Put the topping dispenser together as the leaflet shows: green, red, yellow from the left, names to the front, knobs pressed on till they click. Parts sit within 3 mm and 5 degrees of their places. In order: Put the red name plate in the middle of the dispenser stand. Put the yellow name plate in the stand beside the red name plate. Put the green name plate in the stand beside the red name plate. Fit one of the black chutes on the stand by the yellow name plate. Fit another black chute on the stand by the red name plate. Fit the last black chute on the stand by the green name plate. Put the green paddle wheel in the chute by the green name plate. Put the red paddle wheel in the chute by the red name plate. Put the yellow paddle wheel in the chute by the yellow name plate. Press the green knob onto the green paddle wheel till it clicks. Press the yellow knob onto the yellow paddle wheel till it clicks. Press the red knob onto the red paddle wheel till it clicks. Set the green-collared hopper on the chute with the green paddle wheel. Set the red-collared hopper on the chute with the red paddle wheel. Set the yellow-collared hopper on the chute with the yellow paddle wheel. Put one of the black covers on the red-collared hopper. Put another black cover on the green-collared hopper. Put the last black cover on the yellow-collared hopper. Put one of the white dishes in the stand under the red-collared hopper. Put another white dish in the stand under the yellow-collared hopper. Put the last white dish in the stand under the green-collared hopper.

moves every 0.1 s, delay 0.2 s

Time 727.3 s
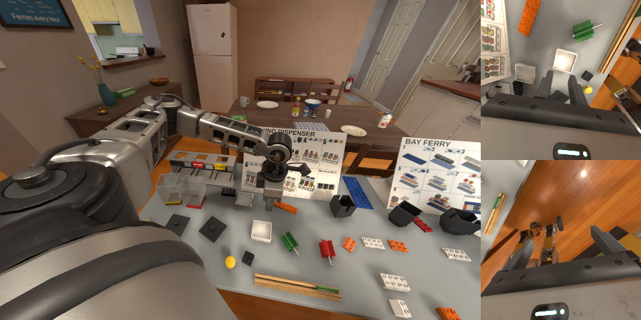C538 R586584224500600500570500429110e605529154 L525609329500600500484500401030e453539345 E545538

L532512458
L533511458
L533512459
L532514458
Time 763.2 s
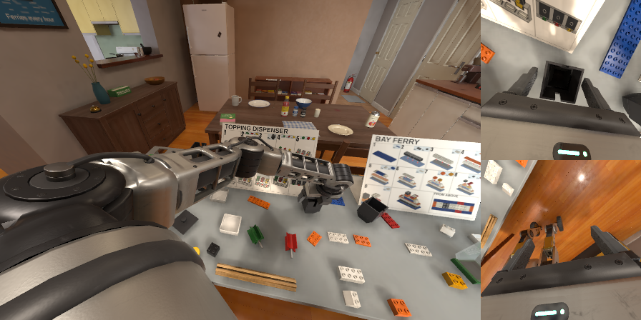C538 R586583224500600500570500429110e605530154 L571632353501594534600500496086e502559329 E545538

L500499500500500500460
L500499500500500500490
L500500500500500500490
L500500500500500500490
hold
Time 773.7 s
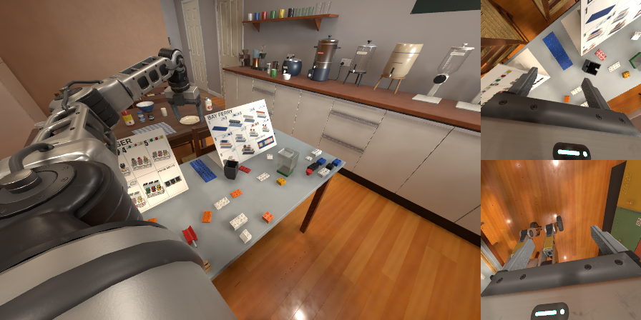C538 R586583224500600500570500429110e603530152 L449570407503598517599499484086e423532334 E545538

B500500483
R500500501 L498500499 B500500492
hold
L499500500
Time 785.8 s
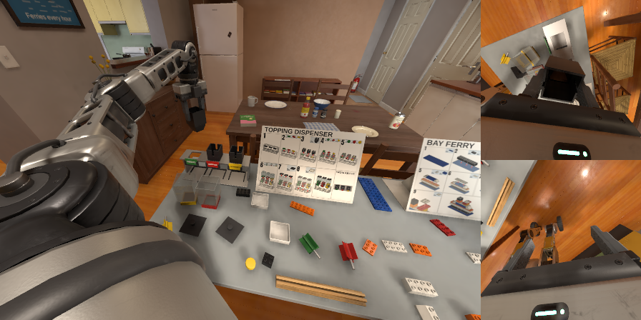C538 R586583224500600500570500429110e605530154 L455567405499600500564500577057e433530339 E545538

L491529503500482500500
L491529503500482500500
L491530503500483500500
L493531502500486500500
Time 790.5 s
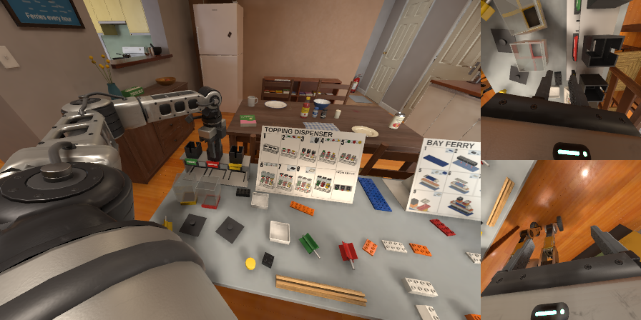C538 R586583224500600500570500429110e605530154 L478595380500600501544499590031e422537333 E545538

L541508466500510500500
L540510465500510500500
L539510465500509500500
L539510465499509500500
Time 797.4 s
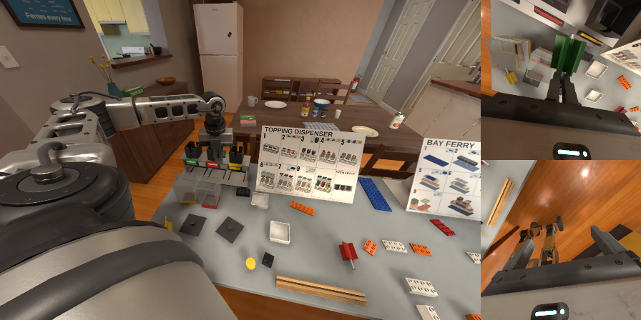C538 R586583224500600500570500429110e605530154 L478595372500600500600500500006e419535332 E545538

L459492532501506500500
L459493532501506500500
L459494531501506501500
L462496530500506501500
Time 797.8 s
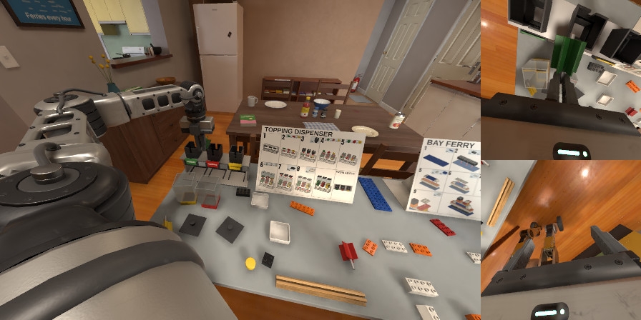C538 R586583224500600500570500429110e605530154 L460590386500600500600500491006e416534329 E545538

L470502524500504500500
L479509517501503500500
L489512509
L497512503
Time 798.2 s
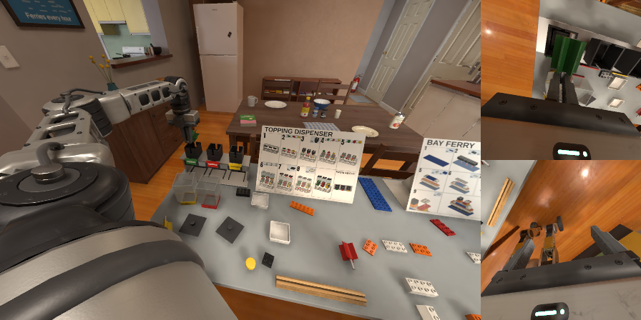C538 R586583224500600500570500429110e605530154 L445590397501600499599499484006e418535330 E545538

L501508500
hold
hold
L500499500
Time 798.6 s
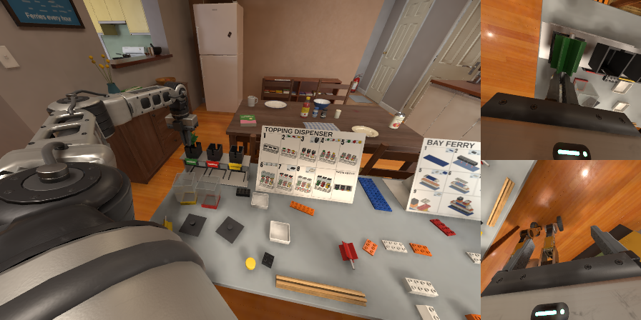C538 R586583224500600500570500429110e605530154 L443594398500600500598500482006e418535331 E545538

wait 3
L500501500502500500500
L501502500504500499500
L500504499506500499500
L500506499507500498500
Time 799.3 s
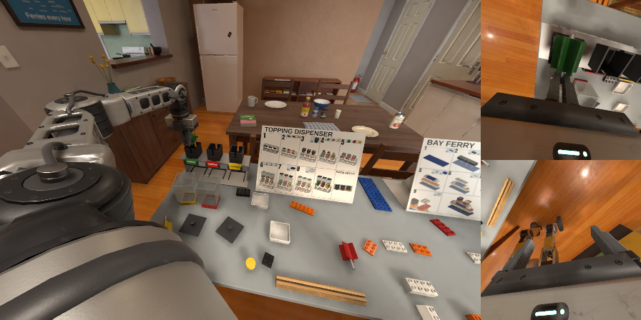C538 R586583224500600500570500429110e605530154 L443595399500600502598500482006e418535331 E545538

L500505500506500498500
L500503500505500499500
L500504500
L499506500
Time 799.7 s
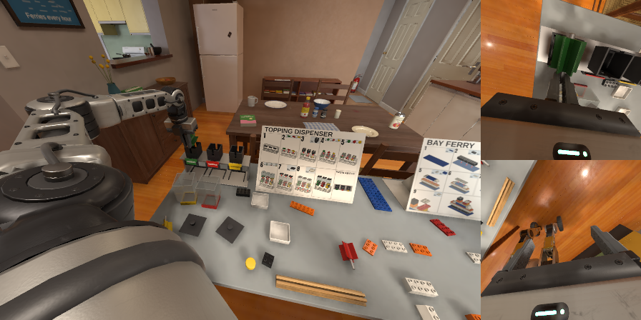C538 R586583224500600500570500429110e605530154 L443596399502599511598500483006e413534327 E545538

L499504498
L500502497
L500502498497500501500
L500503500493500501500
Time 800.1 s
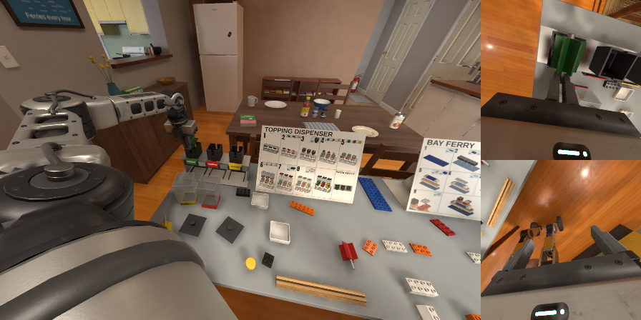C538 R586583224500600500570500429110e605530154 L443598398502599512598500482006e412534326 E545538

L501507502491500501500
L501510502493500501500
L500510501496500501500
L500509500
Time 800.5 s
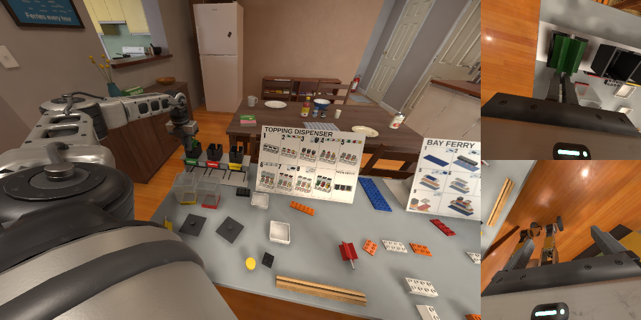C538 R586583224500600500570500429110e605530154 L443601398501600502598499483006e416535329 E545538

L500512500
L500515500
L500512500
L500507500
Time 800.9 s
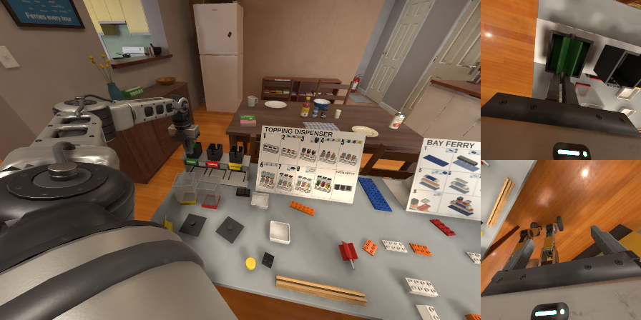C538 R586583224500600500570500429110e605530154 L443606398500600500598500483006e419537331 E545538

L500503500e500497502
hold
hold
hold
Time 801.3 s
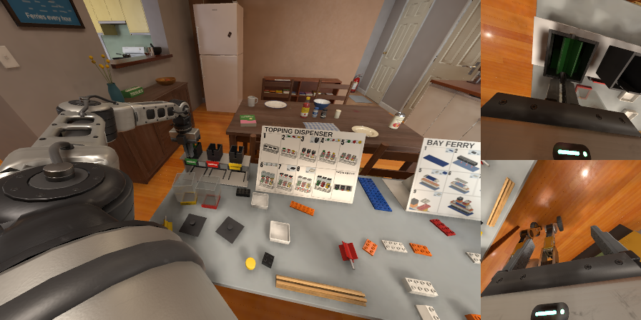C538 R586583224500600500570500429110e605530154 L443609398500600500598500482006e420537332 E545538

L500500500500500500513
L500499500
L500493501
L500486501
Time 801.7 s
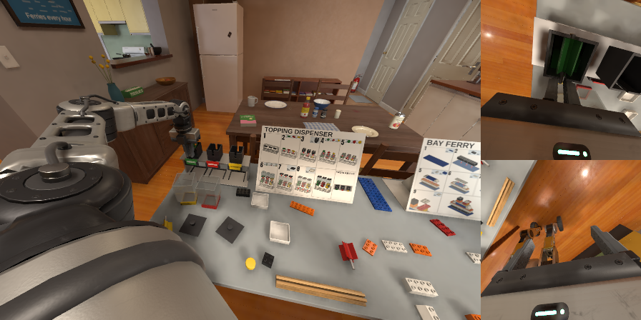C538 R586583224500600500570500429110e605530154 L443609398500600500598500483020e420537332 E545538

L500475500
L502466499
L509468494
L517478488
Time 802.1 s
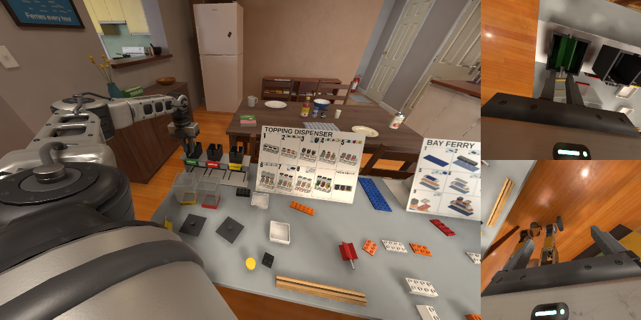C538 R586583224500600500570500429110e605530154 L443601398500600501598500483019e419536331 E545538

L528490480
L538499473500500500512
L543504470
L544505469499500500500
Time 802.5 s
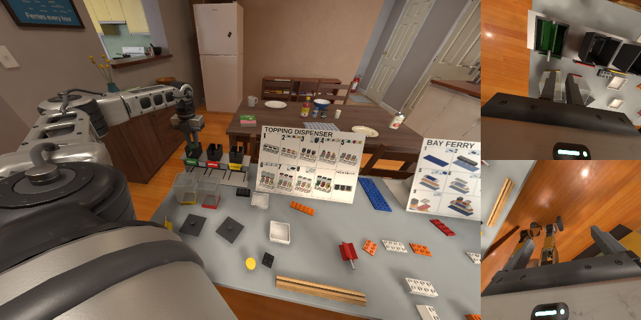C538 R586583224500600500570500429110e605530154 L453593392500600501598500482019e416534330 E545538

L545505469
L545505469
L545505468
L545506468
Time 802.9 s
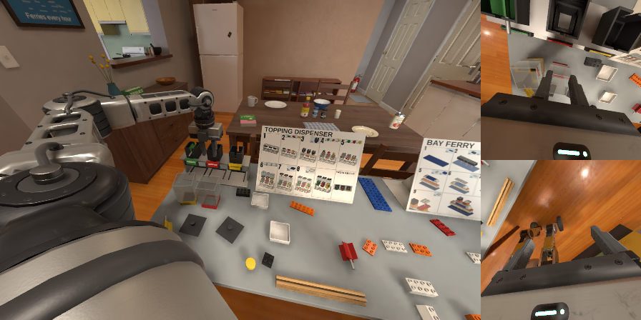C538 R586583224500600500570500429110e605530154 L472595378500600501598500483031e417535330 E545538

L545507469e520504513
L545507470e524503514
L544507470e527504514
L544508469
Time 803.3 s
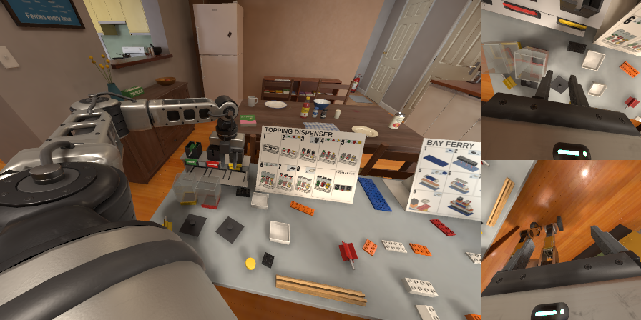C538 R586583224500600500570500429110e605530154 L492598364500600500598500483031e425537335 E545538

L544508469
L544509469
L544509469
L544510469
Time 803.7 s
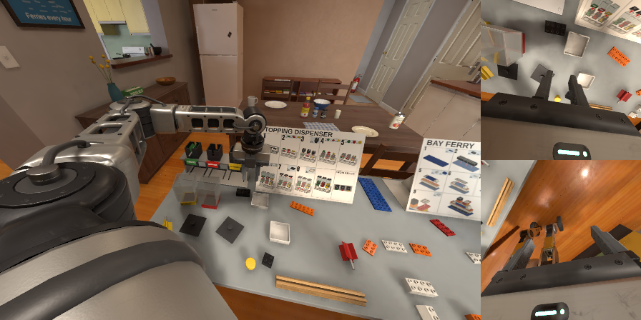C538 R586583224500600500570500429110e605530154 L509600353500600500598500483031e438540341 E545538

L544510470e546509505
L544511470e547508502
L544511470e547508499
L543512469
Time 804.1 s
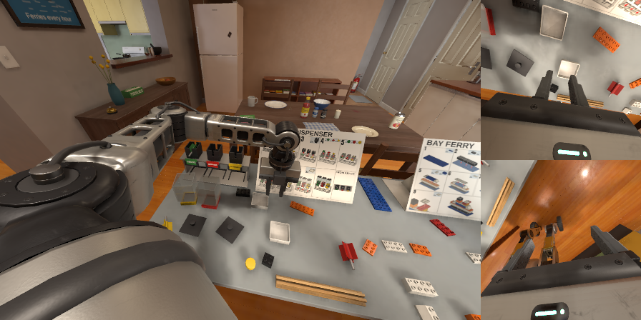C538 R586583224500600500570500429110e605530154 L528605339500600500598500483031e457544344 E545538

L543512469
L544512469
L544513470
L543514470
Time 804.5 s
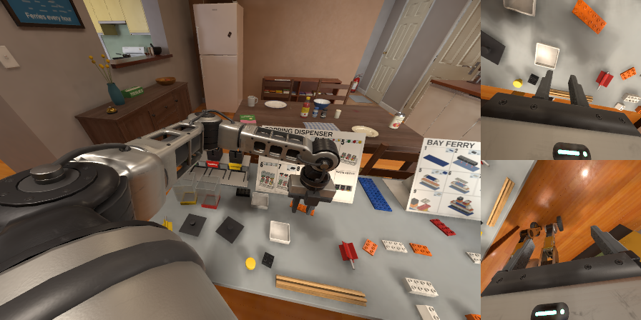C538 R586583224500600500570500429110e605530154 L550610324500600500598500483031e478548342 E545538

L543514470
L543514470
L543514470
L541515471
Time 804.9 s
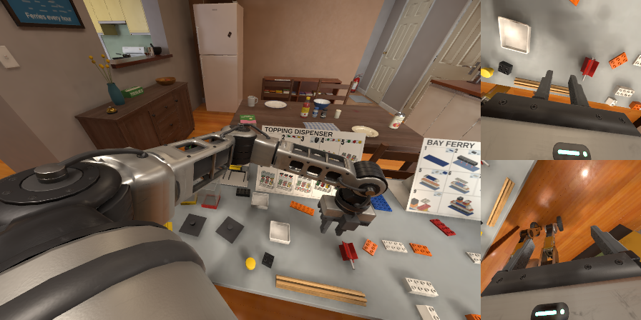C538 R586583224500600500570500429110e605530154 L569616310500600500598500483031e498553333 E545538

L534517476
L525519483
L514519491
L505515498
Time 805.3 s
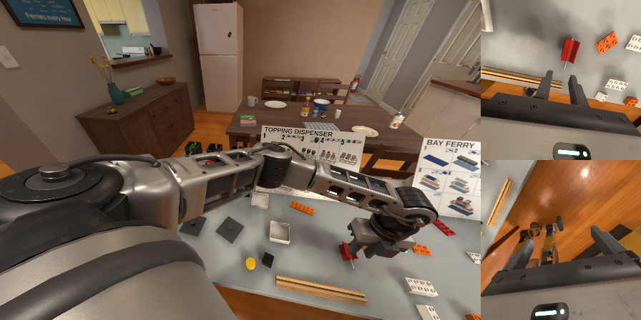C538 R586583224500600500570500429110e605530155 L585624299500600500598501483031e515556319 E545538

L500508501
hold
L500500500
hold
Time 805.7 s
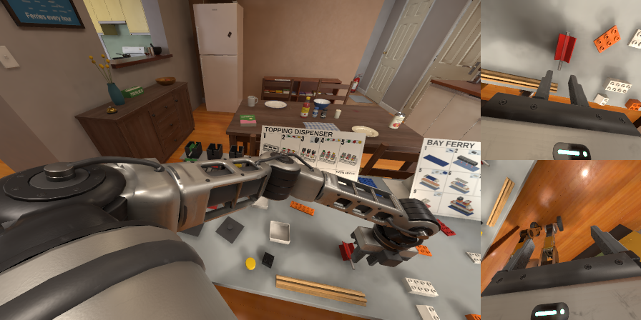C538 R586583224500600500570500429110e605530154 L587629297500600500598500482031e518559313 E545538

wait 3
L500504500
L499509501
L499517501
L499522501
L499523500
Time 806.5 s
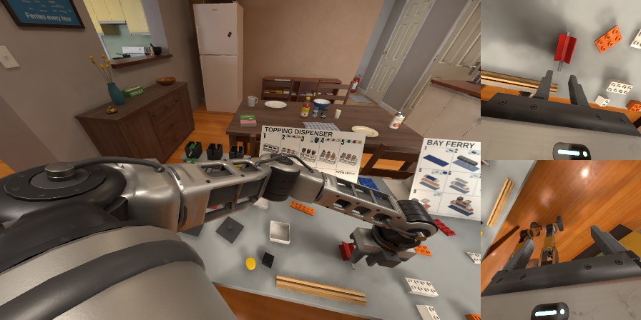C538 R586583224500600500570500429110e605530154 L587631298500600500598500482031e518560313 E545538

L499520500
L500515500
L501509500
L500505500
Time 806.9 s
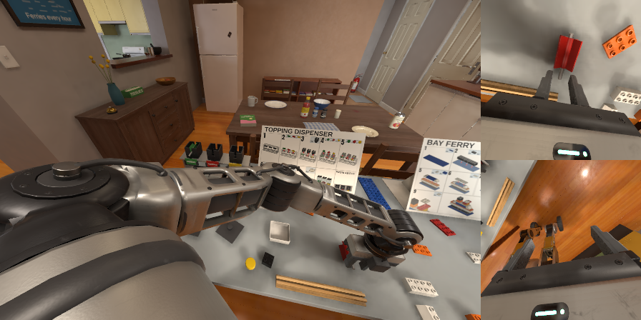C538 R586583224500600500570500429110e605530154 L586639298500600500598500483031e518564309 E545538

hold
hold
L500500500499500500468
hold
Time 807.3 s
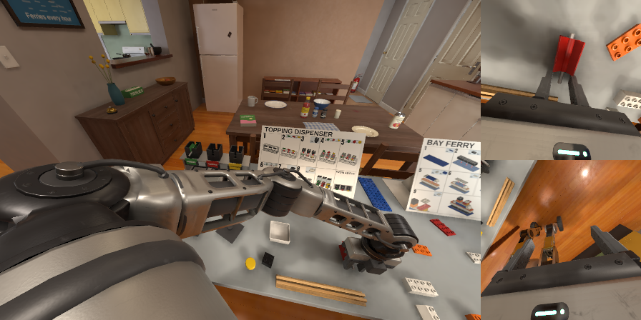C538 R586583224500600500570500429110e605530154 L586643298500600500598500482031e519565308 E545538

hold
hold
hold
hold
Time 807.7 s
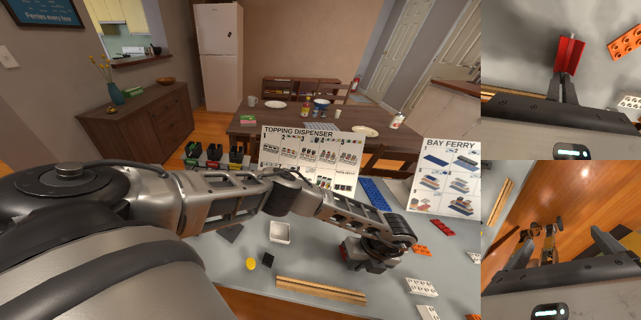C538 R586583224500600500570500429110e605530154 L586643298500600499598500482007e519565308 E545538

L500494500
L499487501
L496477504
L490470508
L479471517
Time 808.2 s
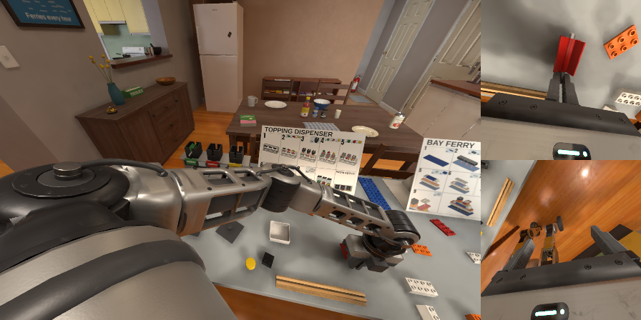C538 R586583224500600500570500429110e605530154 L586639298500600499598500482007e518564310 E545538

L468476526
L462479530
L461479531
L461480531
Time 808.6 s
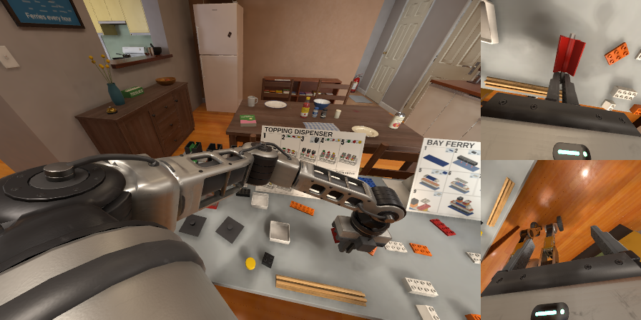C538 R586583224500600500570500429110e605530154 L576627307501600500598499482007e509559323 E545538

L461480532
L461481532
L461481532
L461482531500500501500
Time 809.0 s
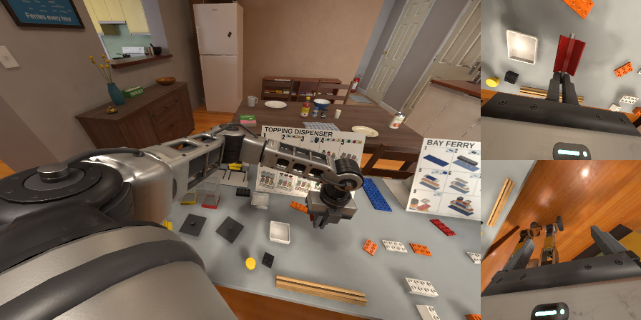C538 R586583224500600500570500429110e605530154 L561619319501600499598499483007e491554336 E545538

L461483531e458483512
L461483532e457483509
L460483532
L460483532
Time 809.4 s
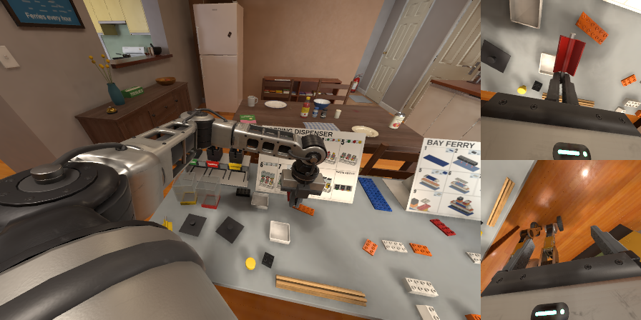C538 R586583224500600500570500429110e605530154 L542610334500600500598500482007e473548343 E545538

L460484532
L461485532
L461486532
L460486533
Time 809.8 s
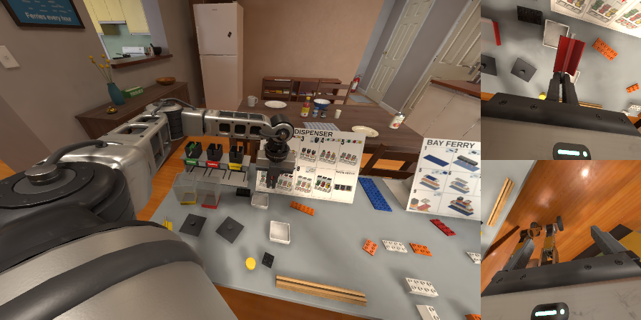C538 R586583224500600500570500429110e605530154 L524603348500600499598500482007e454542344 E545538

L459486533
L460487533
L460488533
L459488533
